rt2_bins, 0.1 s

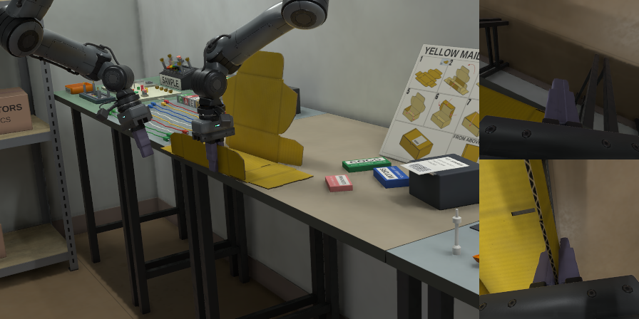R 215 103 836, 1 0 -100, -97 23 -1, 7. L 179 327 850, 7 -33 -94, 22 93 -30, 0. Base. Camera -969 -1136 1327, 69 67 -27, 68 -73 -7

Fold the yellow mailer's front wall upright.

0 128 128 128 128 128 128 242 128 128 128 128 128 128 255 128 128 128
